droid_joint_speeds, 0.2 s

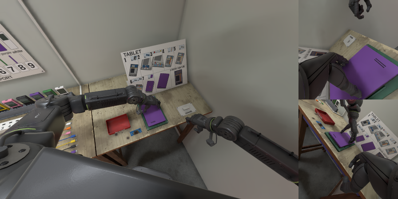R joints 25 59 -57 121 48 -44 6, 401 -148 63, 3 4 -100, 63 78 5, 16, tips 14 19 90, 14 60 92, 6 36 63, -9 33 55, -18 33 50. L joints 47 42 -76 100 55 -42 2, 477 81 34, 2 -1 -100, -56 83 -1, 77, tips 13 7 104, 18 -84 106, 3 -83 104, -10 -84 102, -24 -84 88. Torso joints 780. Base. Head 13 54. Camera 120 15 641, 57 13 -81, 22 -97 0

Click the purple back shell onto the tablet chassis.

[-0.01, 0.01, 0.00, 0.01, -0.01, 0.00, 0.01, 0.80, 0.000, 0.000, 0.000, 0.000, 0.000, 0.000, 0.000, 0.000, 0.000, 0.000, 0.000, 0.000, 0.000, 0.000, 0.000, 0.06, 0.06, 0.04, 0.16, 0.02, -0.12, 0.07, 0.01, -0.002, 0.008, 0.001, 0.000, -0.015, -0.001, 0.004, -0.020, 0.004, 0.000, -0.012, 0.002, 0.000, -0.007, -0.006, 0.000, 0.000, 0.000, 0.00, 0.00, 0.00]
